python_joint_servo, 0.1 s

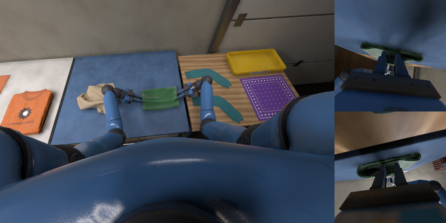R joints 12 16 77 51 -103 -94, 516 -136 834, -3 78 -62, -100 -1 3, 25. L joints 14 15 78 51 -104 -95, 512 148 834, -3 -78 -62, 100 0 -4, 25. Torso joints 669. Base. Head -6 67. Camera 88 -6 1570, 38 -4 -92, -11 -99 0
right.servo_j([0.211, 0.276, 1.345, 0.895, -1.799, -1.645])
right.gripper.move(0.025)
left.servo_j([0.240, 0.267, 1.356, 0.894, -1.817, -1.655])
left.gripper.move(0.025)
torso.move(0.669)
base.move(0.000, 0.000, 0.000)
head.move(-0.106, 1.174)

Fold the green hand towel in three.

right.servo_j([0.246, 0.281, 1.340, 0.891, -1.826, -1.666])
left.servo_j([0.271, 0.273, 1.352, 0.891, -1.843, -1.675])
